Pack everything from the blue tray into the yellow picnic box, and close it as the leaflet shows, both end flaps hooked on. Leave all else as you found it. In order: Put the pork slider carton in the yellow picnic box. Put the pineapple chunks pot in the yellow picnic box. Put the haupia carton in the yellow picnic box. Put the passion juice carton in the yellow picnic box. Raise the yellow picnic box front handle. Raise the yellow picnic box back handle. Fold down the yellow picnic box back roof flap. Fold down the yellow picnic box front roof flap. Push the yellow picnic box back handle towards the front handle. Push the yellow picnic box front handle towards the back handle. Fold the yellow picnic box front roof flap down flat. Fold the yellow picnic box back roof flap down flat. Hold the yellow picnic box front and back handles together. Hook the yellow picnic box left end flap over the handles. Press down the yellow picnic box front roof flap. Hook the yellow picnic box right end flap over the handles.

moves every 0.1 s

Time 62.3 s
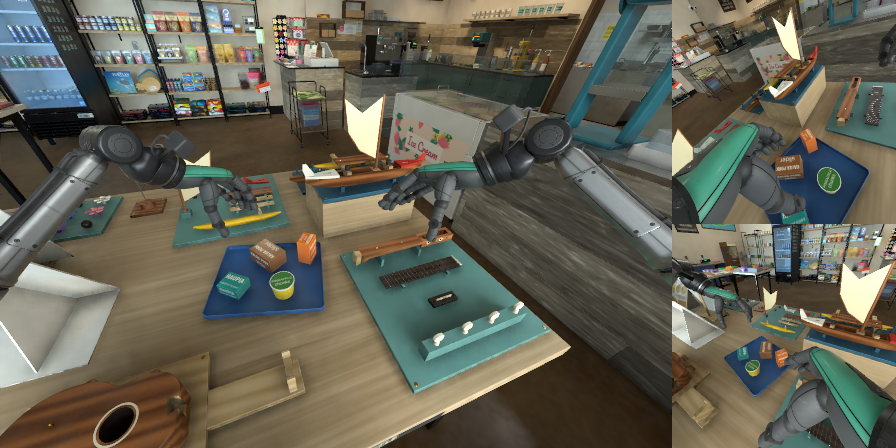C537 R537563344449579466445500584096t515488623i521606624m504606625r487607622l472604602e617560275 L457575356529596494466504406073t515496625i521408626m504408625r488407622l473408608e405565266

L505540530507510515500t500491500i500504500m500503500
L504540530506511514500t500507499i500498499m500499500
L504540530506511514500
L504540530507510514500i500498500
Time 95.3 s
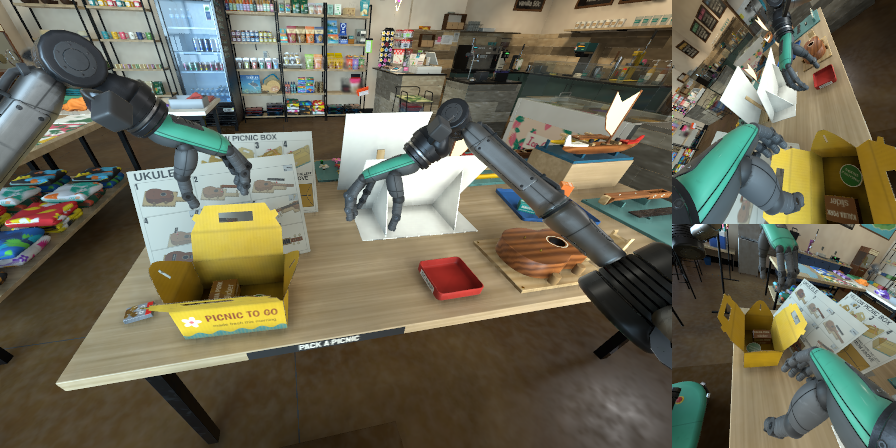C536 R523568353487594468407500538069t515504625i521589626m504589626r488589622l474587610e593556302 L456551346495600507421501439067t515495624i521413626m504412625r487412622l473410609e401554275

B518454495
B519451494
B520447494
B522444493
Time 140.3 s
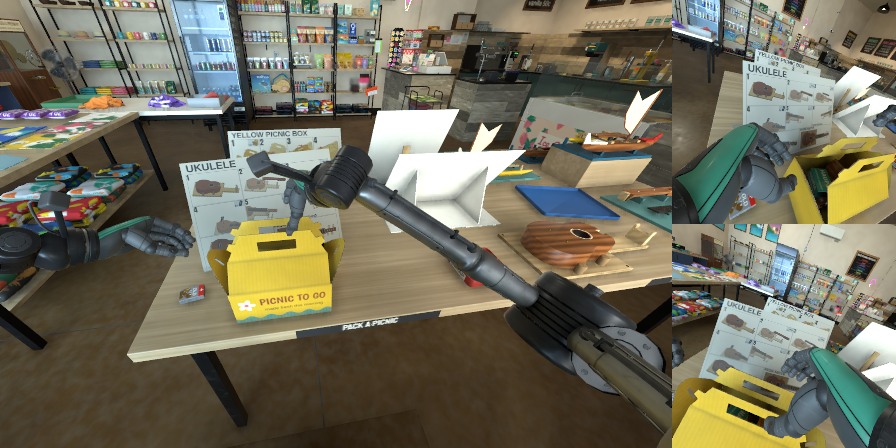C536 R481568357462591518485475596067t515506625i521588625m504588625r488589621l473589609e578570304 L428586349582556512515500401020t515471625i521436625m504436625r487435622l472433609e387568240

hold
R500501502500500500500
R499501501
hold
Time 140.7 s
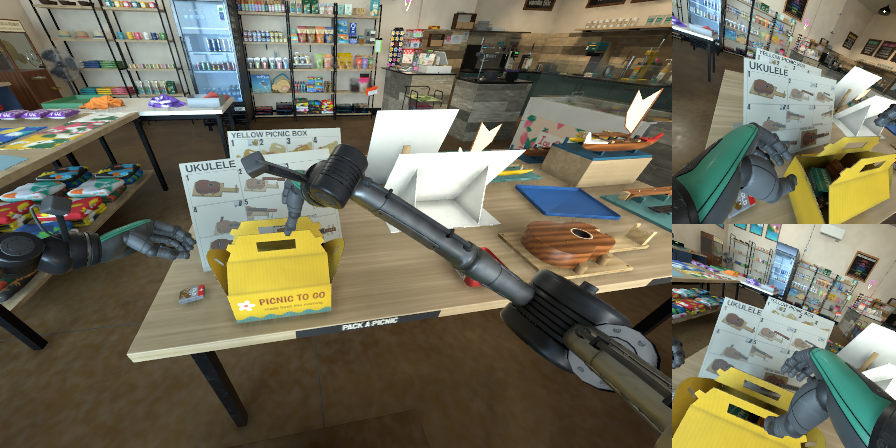C536 R481568357462591518485475596067t515506625i521588625m504588625r488589621l473589609e576569304 L428587350582556513515500401020t515471625i521436625m504436625r487435622l472433609e387569240

L497502503
L497502503
L497502502
hold
L497502503
hold
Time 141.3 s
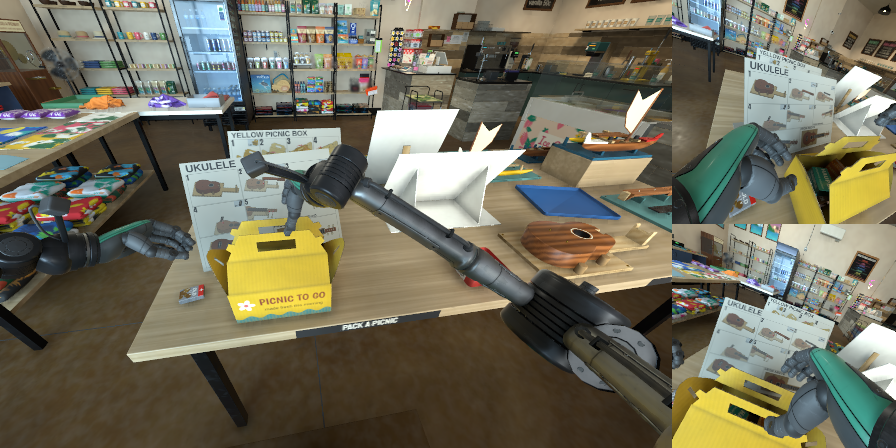C536 R481568357462591518485475596067t515506625i521588625m504588625r488589621l473589609e576569304 L427587349582556513515500401020t515471625i521436625m504436625r487435622l472433609e387569239

hold
R497511506500499498500t500505500i500494500m500494500r500494500l500496500
R495522509500499496500t500510500i500488500m500489500r500488500l500491500
R493532507500500494500t500511500i500488500m500488500r500488500l500491499
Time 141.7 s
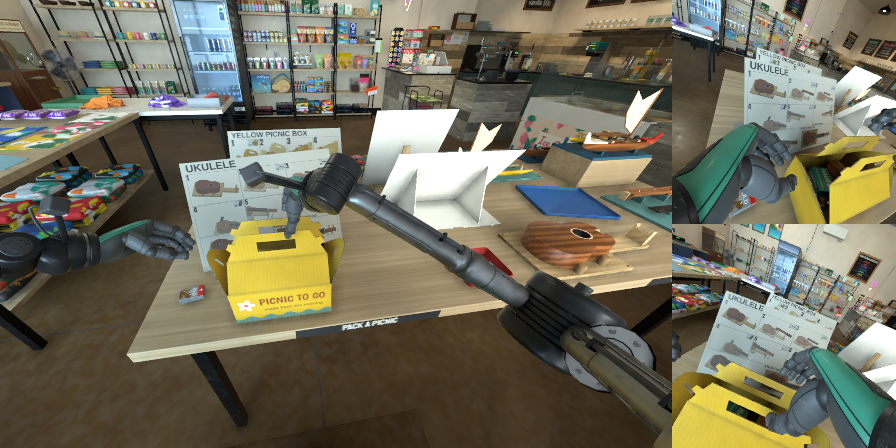C536 R480572358465592518484475596057t515510625i521582625m504582625r488583621l473584611e575570304 L427587349582556513515500401020t515471625i521436625m504436625r487435622l472433609e387569240

R492537502501501493500t500510500i500488500m500488500r500488500
R494538500501501494500t500510500i500489500m500488500r500489500l499493499
R496535500501501495500t500510500i500495500m500495500r500495500l500495500
R497532500t500499500r500496500l500494500e504507495
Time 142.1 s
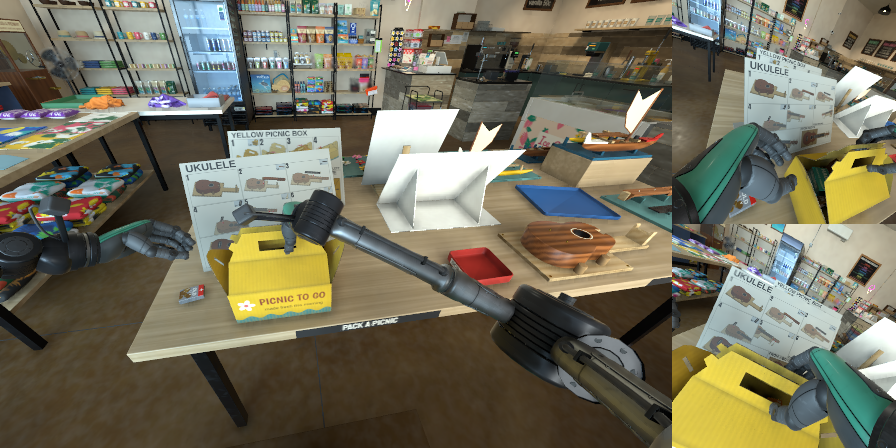C536 R478587358473594520483475595030t515523625i521568625m504569626r488569621l472574609e573574302 L427587349582556513515500401020t515471625i521436625m504436625r487435622l472433609e387569239

R497530500500501498500t500507498i500494499m500496499l500495500
R499528500t501515496i499489498m500493498r500495500l500493500
R499526500500500499500t501521494i499487497m500492498r500498500l500492500
R499524501t501509498i500495499m500496499r500499500
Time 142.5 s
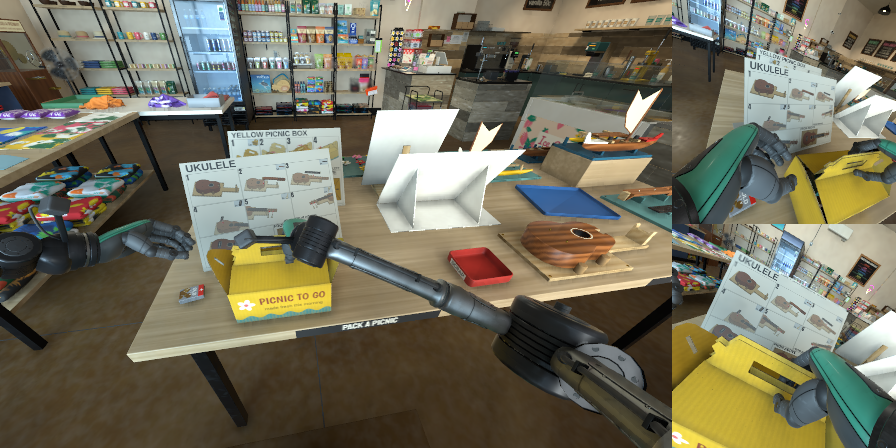C536 R478597357475595520483475595011t516535622i521559624m504564624r488565621l472566609e573577300 L427587349582556513515500401020t515471625i521436625m504436625r487435622l472433609e387569240

R500522501t500496501i500503501m500500501r500499500
R500515502t499495502i500502501m500499501r500499500l500498500
Ri500503501m500502502r500501500
Ri500502500m500503501r500501500l500506500
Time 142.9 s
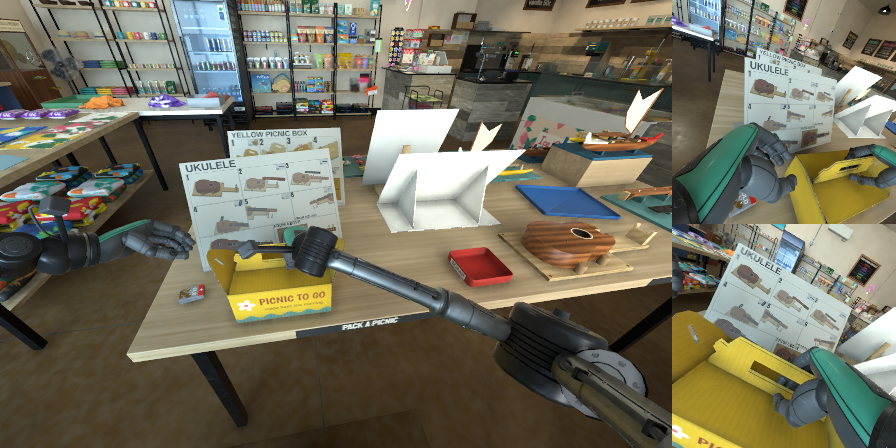C536 R478602357475595521483475595010t516536622i521561624m504561624r488566621l472562609e573579299 L427587349582556513515500401020t515471625i521436625m504436625r487435622l472433609e387569239

Rt499497501i500503500
Ri500498500m500499501l500495500 L498503503
Rt500503499i500493499m500496500r500499500 L502507503500500499500
Rt500505499 L506511503500499498500
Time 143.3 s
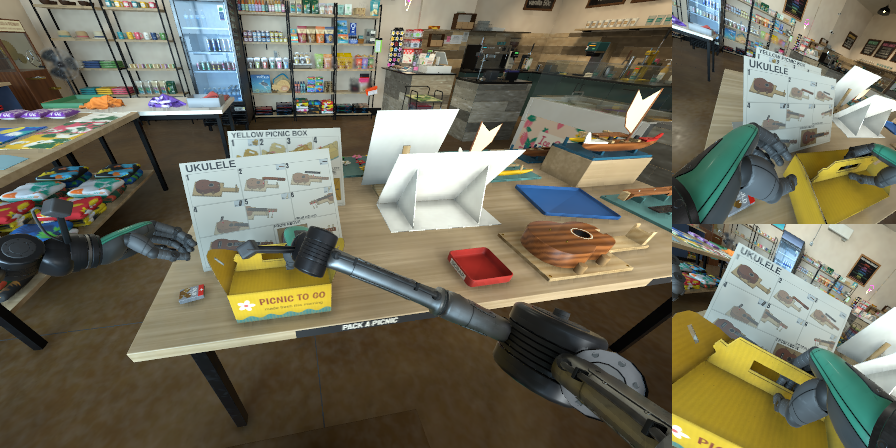C536 R478602357475595521483475595010t516536622i521559624m504562625r488566621l472561609e573579299 L428588349582556512515500401020t515471625i521436625m504436625r487435622l472433609e388569239

Rt500506499i500495499m500496499 L511516502
R499503501t500505499i500497499m500496499r500499500l500498500 L514517502501498498500
Rt500506498i500496499m500496499r500498500 L516513503501498499500
Rt500507498i500495499m500496500l500498500 L518505504500499501500
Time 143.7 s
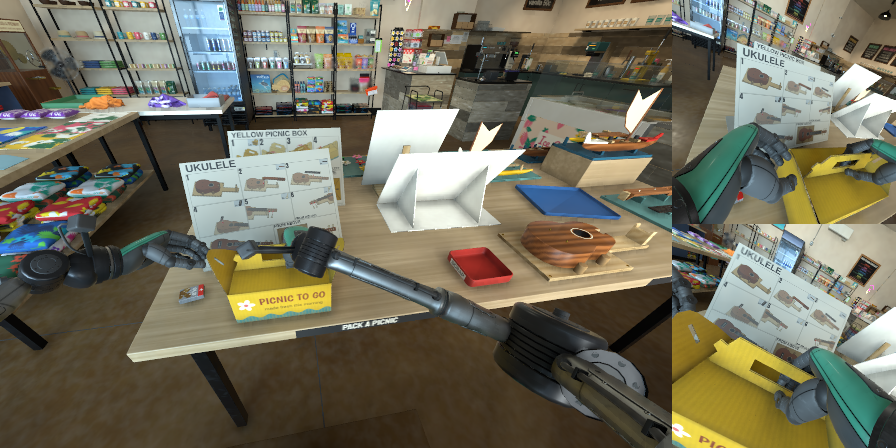C536 R478602357475595520483475595002t516540621i521555624m504559624r488564621l472558609e573579299 L435593349583554514517500401020t515471625i521436625m504436625r487435622l472433609e389572238

Rt501508497i500494498m500496499r500498500 L517499505499500503500
Rt501510497i500493498m500495499r500498499l501499500 L516497506499500504500
Rt501511496r500498499 L513498506500499504500
Rt501511496i499492497 L510499505500499503500
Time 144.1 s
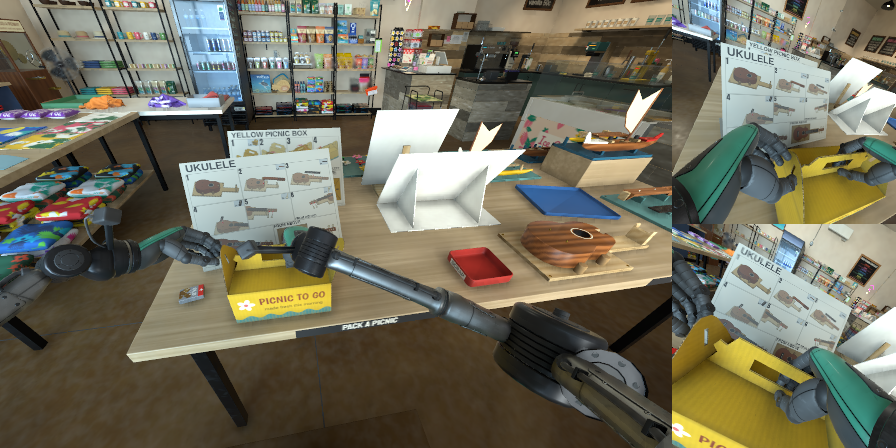C536 R478602357475595520483475595000t516541621i521554624m504556624r488561621l473557609e573579299 L442591350580559514517500402020t515471625i521436625m504436625r487435622l472433609e389571241

Rt501512496i499491497m500496500 L505500504
L501501504500500501500
hold
Rt502514495i499490496m500496499
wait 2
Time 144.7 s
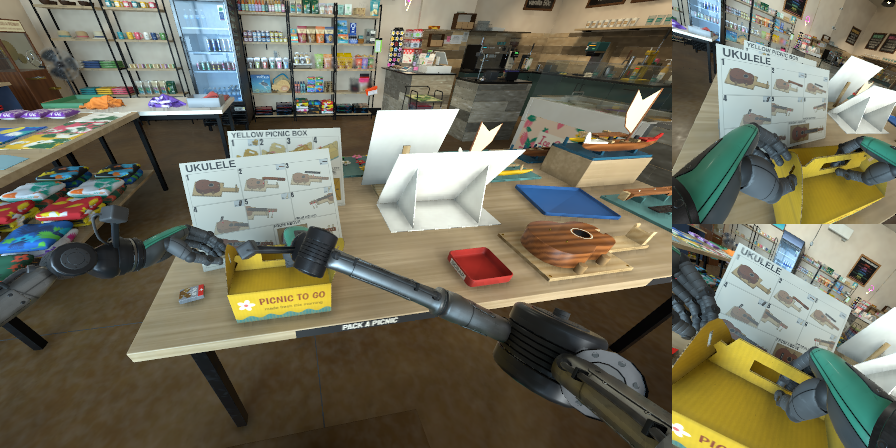C536 R478601357475595521483475595000t516541622i520554625m504555625r488561620l473557609e573579299 L444591350579560514517500401020t515471625i521436625m504436625r487435622l472433609e389571242

Rt502514494i500489496m501496499l500499500
L498503504
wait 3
R499504502500500500500 L499502504
R499503502 L501501504499500501500
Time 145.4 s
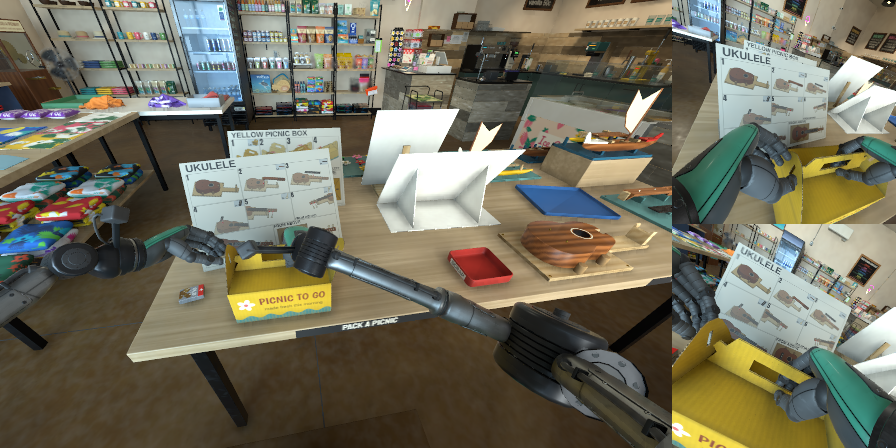C536 R478602357475595521483475595000t516541622i522554625m505555625r488561620l473557609e573579299 L444591351579560514517500401020t515471625i521436625m504436625r487435622l472433609e389571242

R499503502501500500500t501515494i498488495l500498499 L503501504
L504501504500499502500
R499503502501500500500 L504501504
R499503502501500500500 L504501504500500501500
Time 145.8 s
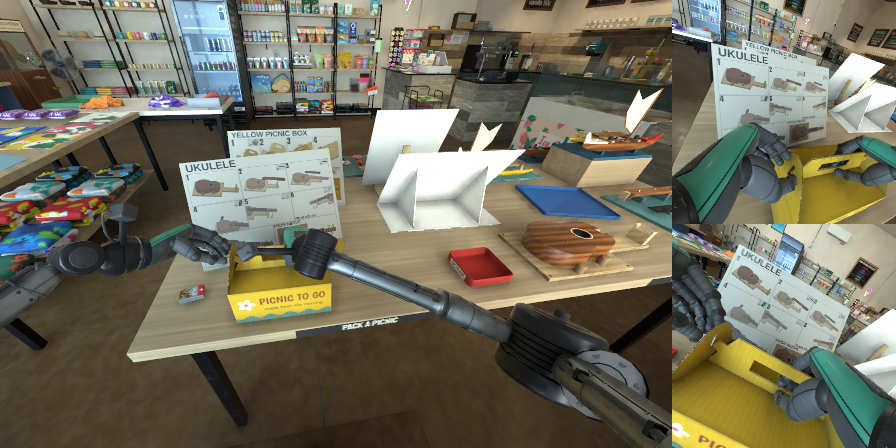C536 R478601357475594522483473595000t516541622i521554625m505554624r488561620l472556609e574579299 L446591351577562514518500402020t515471625i521436625m504436625r487435622l472433609e389571243

R499503502502500500500 L505502504499500501500
L505503505
L505503505500500501500i499499500
L504503505500500501500
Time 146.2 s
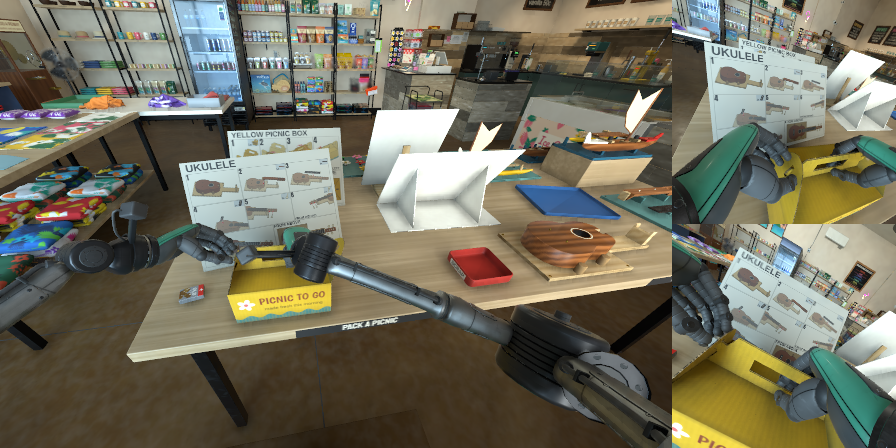C536 R478601357475594524483471594000t516541622i520554625m505554625r488561620l472556609e574579298 L449591351577563513517500401020t515471625i521436625m504436625r487435622l472433609e390572245

L503502504
L504503504500499501500
L504503504
Rt502516493m500498500l501500500 Li501500500
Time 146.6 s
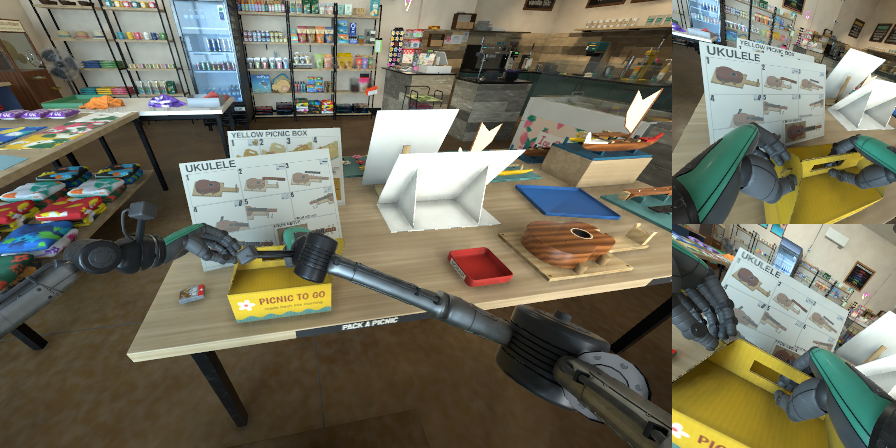C536 R478601357475594524483471594000t516541622i520554625m505554625r488561620l472556609e574579298 L451592352576564514518500402020t515471624i520436625m504436625r487435622l472433609e391572245

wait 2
R500502502
hold
Ri499487494m500497499l499500500
Li500500501
Rt502513495i500489496m500498500
Rt501505498i501496499m500499500l501500500
Rt500499500i501500500m500501500l501500500
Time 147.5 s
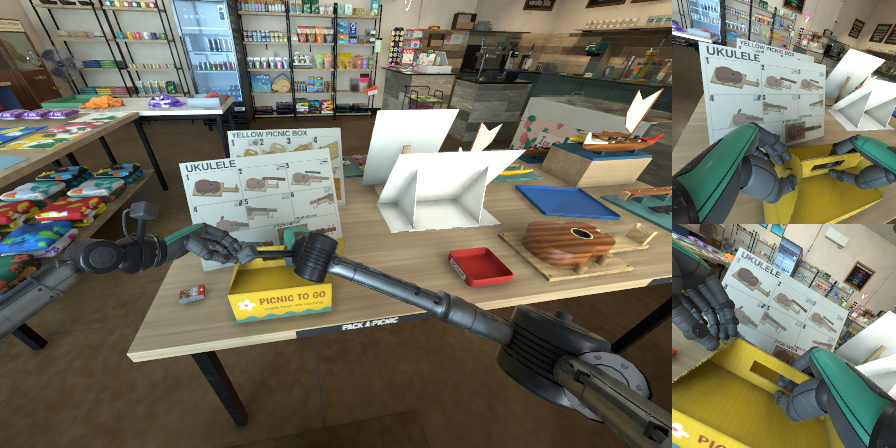C536 R478601357475594524483471594000t516541622i521555625m504554625r488561620l472557609e574579298 L451592352576564514518500402020t515471624i521436626m504436625r487435622l472433609e391572245

R499503503t500499500i500501500r500502500l501501500 Li500499500
Rt500499500i500502500m500502500r500503500l500502500
Rt500498500i500503500m500503500r500503500l500503500
Rt500494500i500506500m500507500r500505500l500507500
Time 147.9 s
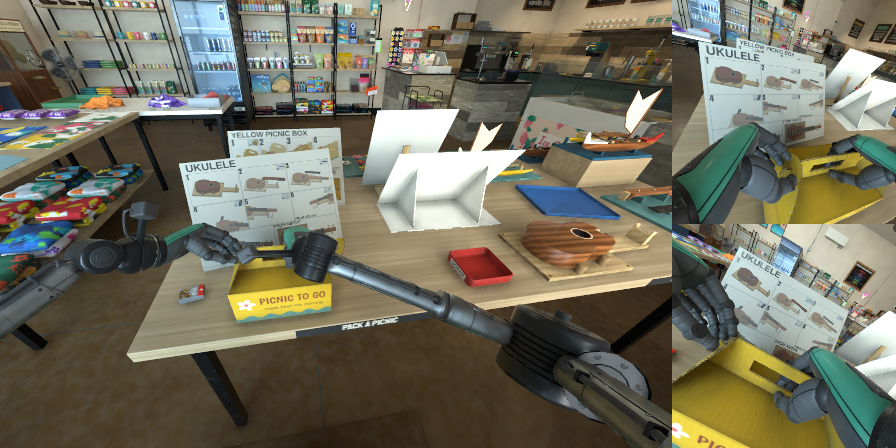C536 R478601357475594524483471594003t516539622i521557625m504557625r488564620l473560609e574579298 L451592352576564514518500402020t515471624i521436626m504436625r487435622l472433609e391572245

Rt499490501i500507500m500508500r500505501l500508500
Rt499487502r500503501 Li500499500
Rt499487502i500503500r500500501
Rt499487503r500498500
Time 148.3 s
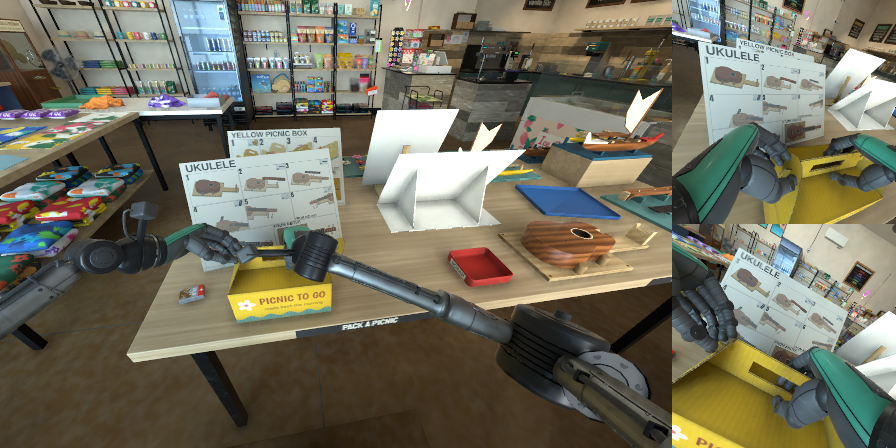C536 R478601357475594524483471594016t516533622i521563625m504564625r488568621l473567609e574579298 L451592352576564514518500402020t515471624i521436626m504436625r487435622l472433609e391572245

R499504501t498487503r500497500 Li500499500
R499503501t498488503
R503499503497500502500t498489502
R508494505493499505500
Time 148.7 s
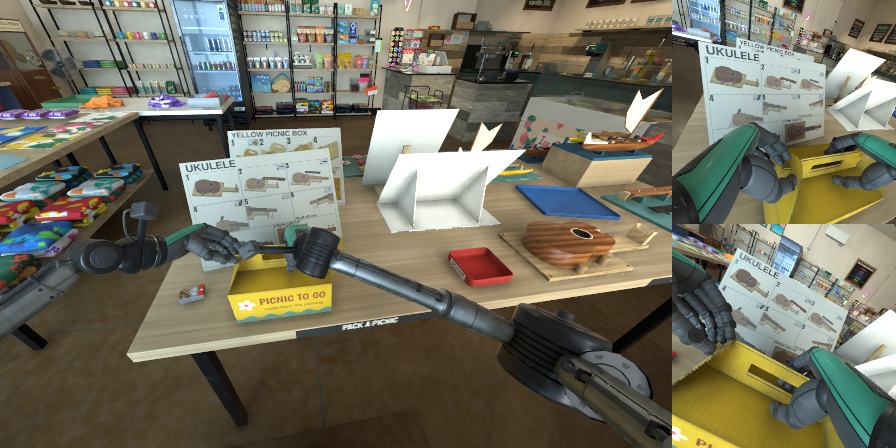C536 R479600357474594523483472595024t515525625i521564625m504564625r488565621l473567609e575579299 L451592352576564514518500402020t515471624i521436625m504436625r487435622l472433609e391572245

R515486508489498508500
R520478510487497511500t500504499
R530473511488498513500t501509499
R539472510490498514500t501509499
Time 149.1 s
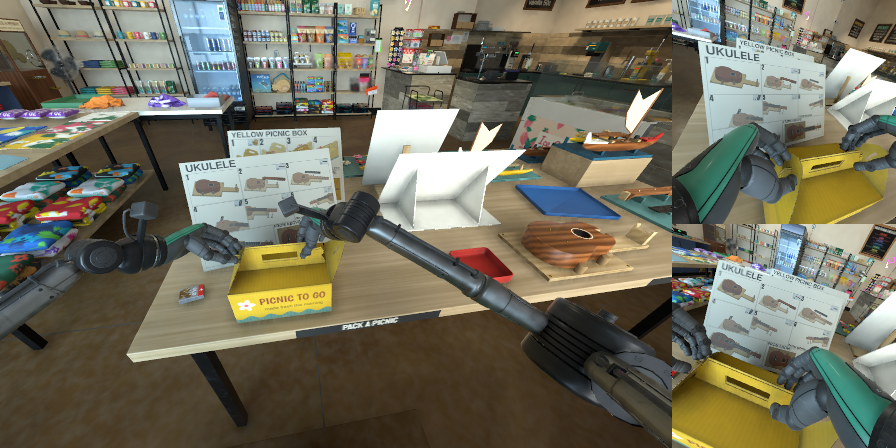C536 R487591359460592507484486598026t514523625i521564625m504564625r488565621l473567609e583576298 L451592352576564514518500402020t515471624i521436625m504436625r487435622l472433609e391572245

R545475509491498515500e549488483
R547479509491498516500 Li501500500
R547488510491498517500
R544497510491498517500t500501500
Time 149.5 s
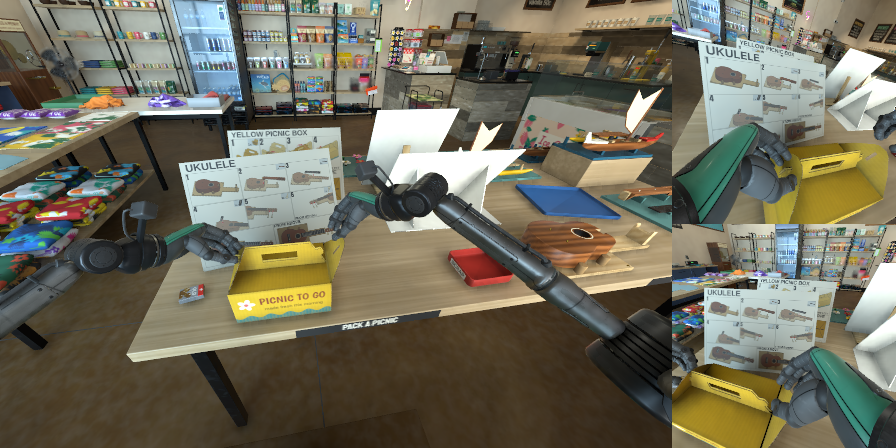C536 R507582363439579493483495598020t515529624i521564625m504564625r488565621l473567609e599573292 L451592352576564514518500402020t515471624i522436625m504436625r487435622l472433609e391572245

R537508509492499517500
R529516508493499517500
R513528506495500517500 Li499500500
R497536504497501516500
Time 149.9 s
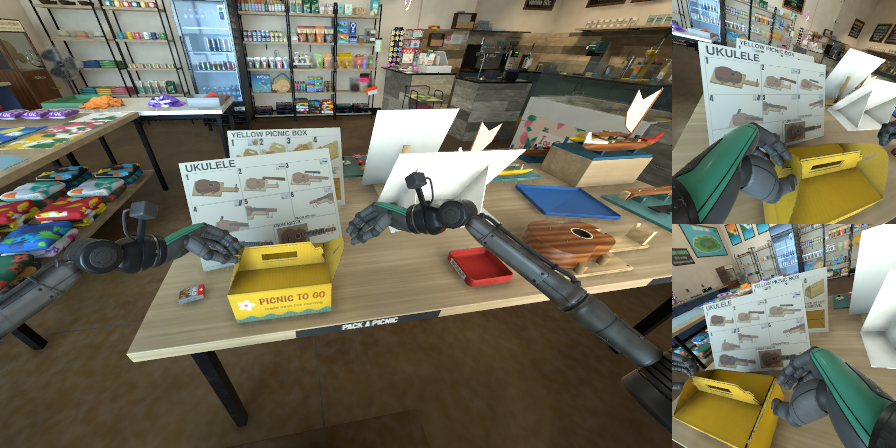C536 R515588364422561486483500598020t515529624i521564625m504564625r488565621l473567609e605575284 L451591352576564514518500402020t515471624i521436625m504436625r487435622l472433609e391572245

R482528500498501510500
R475511499499500503500
R473500499500500497500
R477498500501501495500
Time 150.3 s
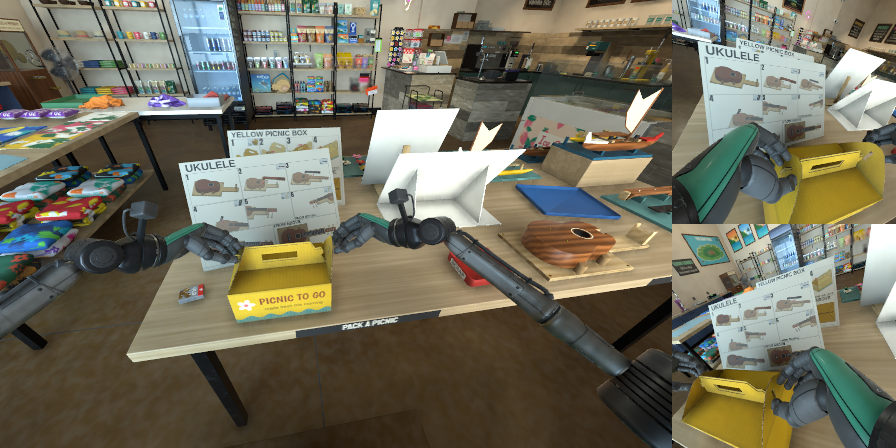C536 R507592363419557485482500598020t515529624i521564625m504564625r488565621l473567609e600580283 L451592352576564514518500402020t515471624i521436625m504436625r487435622l472433609e391572245

R486499501501501496500
hold
Ri501501500
hold
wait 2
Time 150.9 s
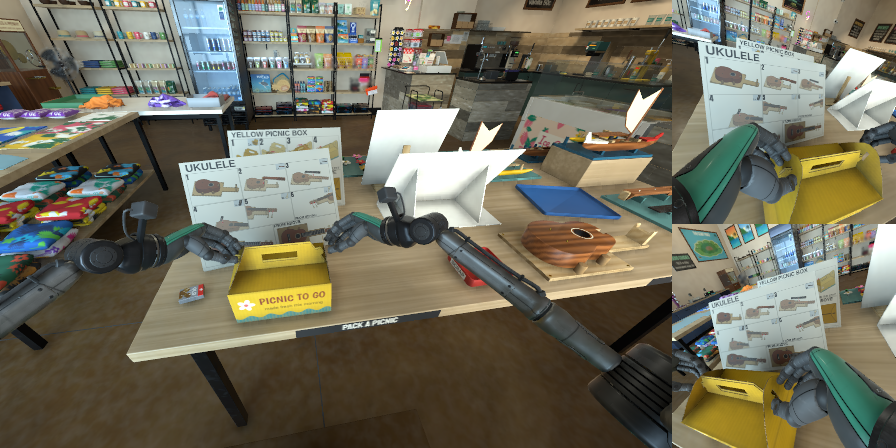C536 R503592362421560487483500599020t515529624i522565625m504564625r488565621l473567609e599580285 L451592352576564514518500402020t515471624i521436625m504436625r487435622l472433609e391572245

Ri499500500
R501503503
hold
hold
Li501500500
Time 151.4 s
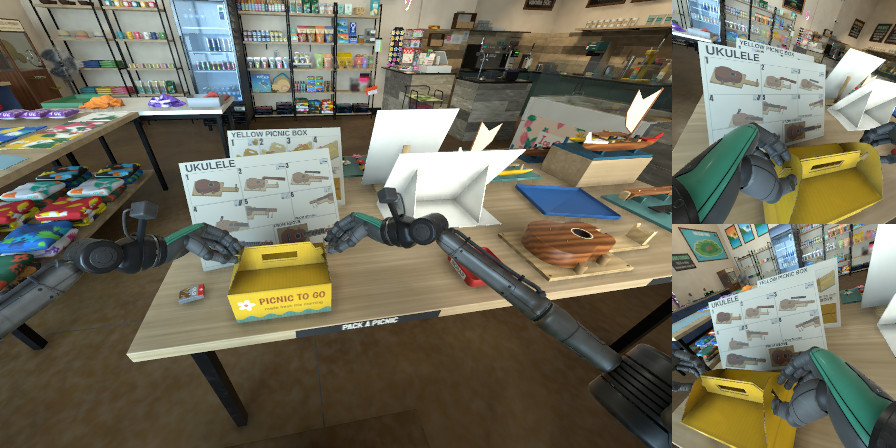C536 R503592362421560487483500599020t515529624i521565625m504564625r488565621l473567609e599580285 L451592352576564514518500402020t515471624i521436625m504436625r487435622l472433609e391572245

hold
R498502503500500499500
R494502502500499497500
R490502501500499497500i501500500
R490502501500500497500
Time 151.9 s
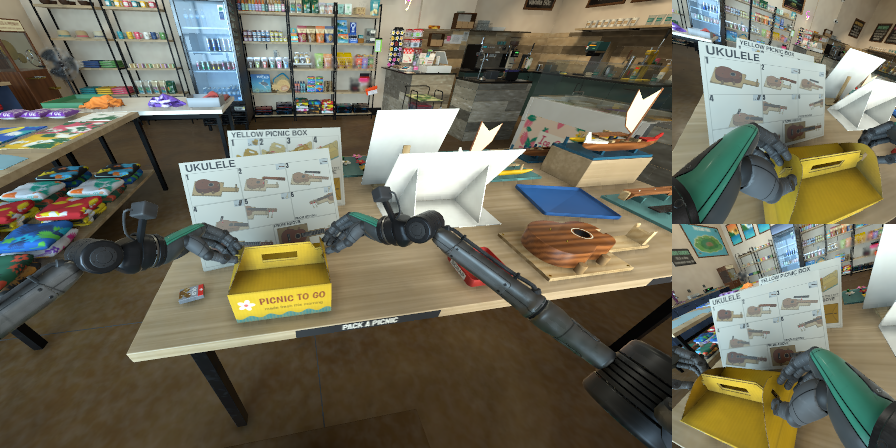C536 R501592362423563486482500598020t515529624i521564625m504564625r488565621l473567609e597580286 L451592352576564514518500402020t515471624i522436625m504436625r487435622l472433609e391572245

R490503501 Li499499500
R491503502500500499500
R493503502500500499500i500500501
hold
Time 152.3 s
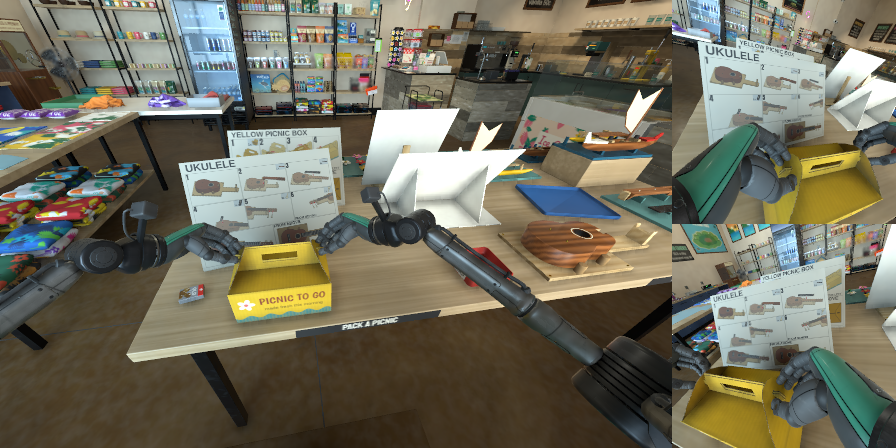C536 R498592361425564486483500598020t515529624i521564625m504564625r488565621l473567609e595581287 L451592352576564514518500402020t515471624i521435625m504436625r487435622l472433609e391572245

hold
hold
R508497504t500496500i500506500m500505500r500504500l500504500e517492493 L490497502t500505500i500494501m500494500r500495500l500495500
R517491505t500490500i500514500m500510500r500510500l500510500 L481490500t500511500i500487500m500489500r500489500l500490500
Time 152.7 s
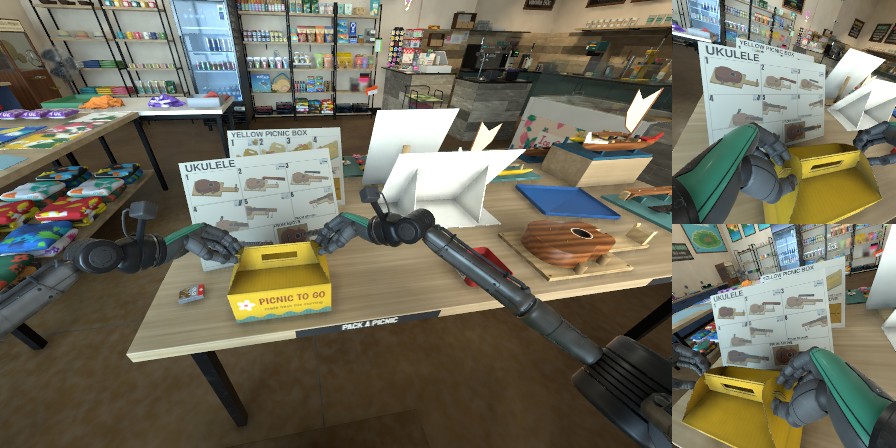C536 R498592361425565487483500598020t515529624i521564626m504564625r488565621l473567609e596580287 L451591352576564513518500402021t515471624i521435625m504436625r487435622l472433609e390572245

R527483504t500485500i500517499m500515500r500515500l500513500 L472483496500500501500t500515500i500484500m500484500r501488500l500486500
R532478502500500499500t500487500m500513500r500513500l500513500 L468478492499500502500t500513500m500488500r500488500l501491500
R535473498500500498500i500506500l500507500 L466473488499500503500r500492500l500494500
R534470494501499496500t500496500l500503500 L467471485499500504500t500503500l500496500
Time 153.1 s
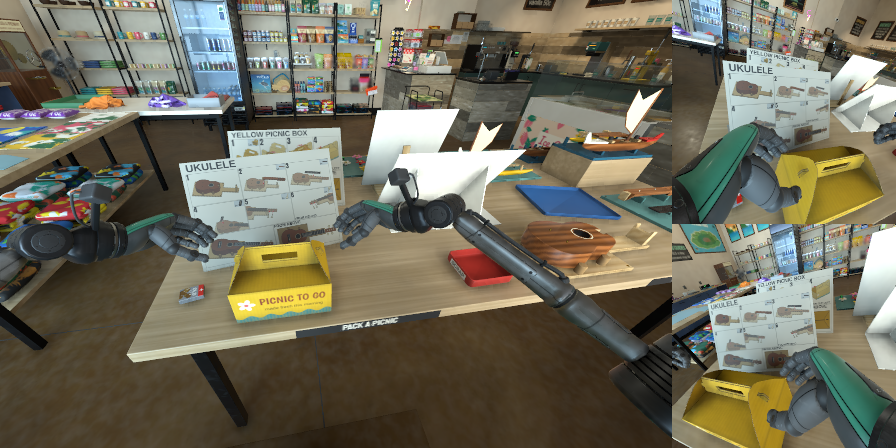C536 R509584362425565487483500599051t515514625i521581625m504580625r488581622l473583610e604575285 L440584348575565513518499402052t515487625i521419625m504419625r488420622l473419609e385565240

R533469491501499496500 L468470484500500504500
R532470491500500496500 L470470485500500504500l500499500
R527475493500500497500 L476475488500501503500
R520482496500500498500 L482481493500501502500
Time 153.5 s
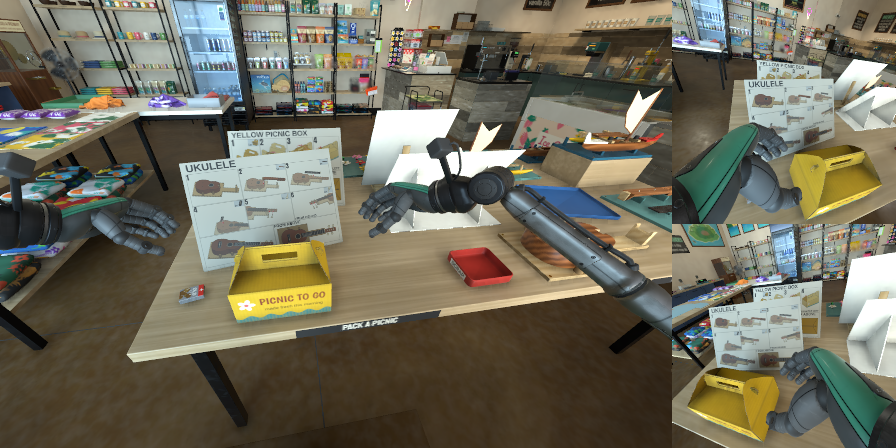C536 R524570357430570488483500599055t515512625i521582626m504582625r488582621l473584610e613567282 L427570339570570513518500402055t515488625i521418625m504418625r487418622l473415609e381554232

R511491500 L489491499499500501500
hold
R501500504500500500500 L497500505
hold
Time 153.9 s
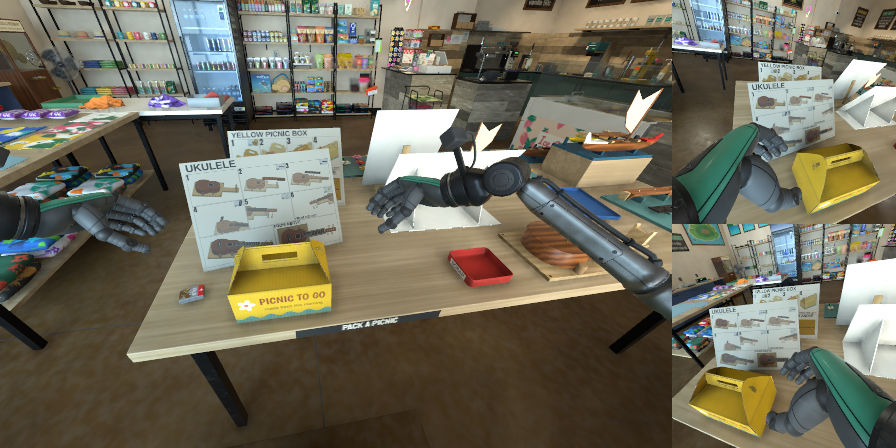C536 R527568356430571487483500598055t515512625i521582626m504582625r488582621l473584610e615565280 L424568338570571512517500401055t515488625i521418625m504418625r487418622l473415609e380552230

hold
R500501503
hold
hold
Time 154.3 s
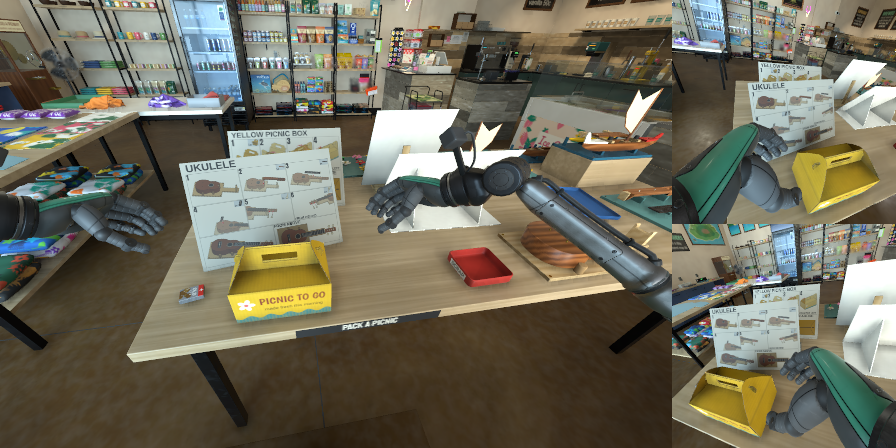C536 R526568356430571488482500598055t515512625i521582626m504582625r488582621l473584610e615565281 L424568337570571512517500401055t515488625i521418625m504418625r487418622l473415609e380552230

L498500505
hold
hold
hold
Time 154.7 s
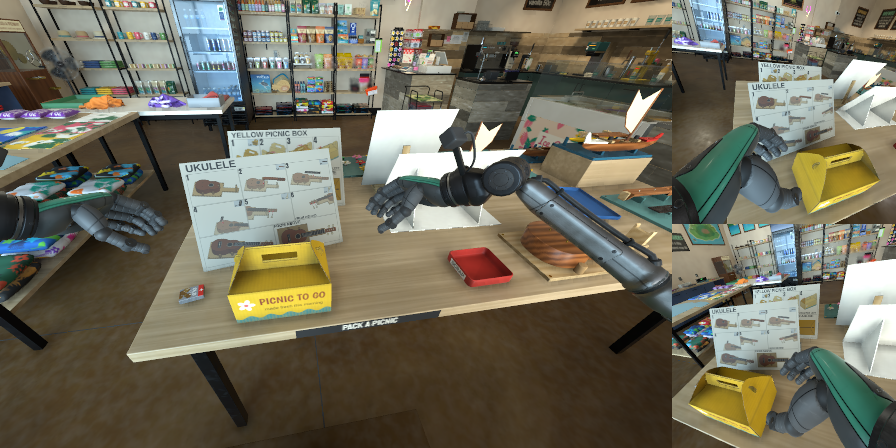C536 R526568356430571488482500598055t515512625i521582626m504582625r488582621l473584610e615565281 L424568337570571512517500401055t515488625i521418625m504418625r487418622l473415609e380552230

hold
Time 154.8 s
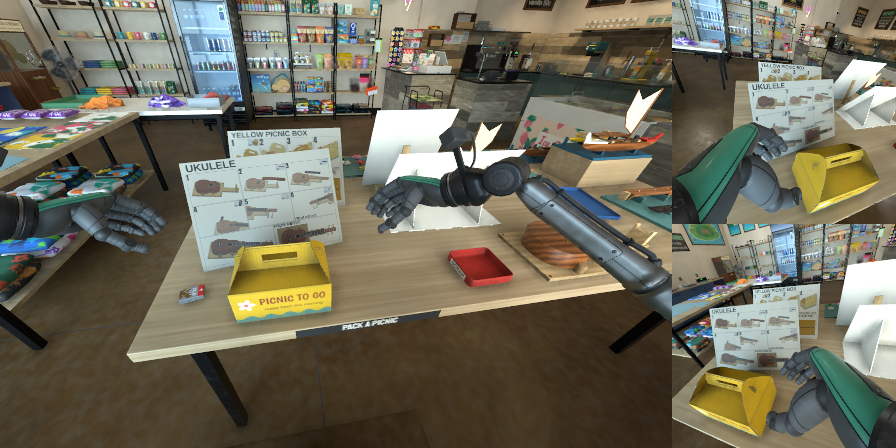C536 R526568356430571488482500598055t515512625i521582626m504582625r488582621l473584610e615565281 L424568337570571512517500401055t515488625i521418625m504418625r487418622l473415609e380552230

hold
hold
L498500505
done
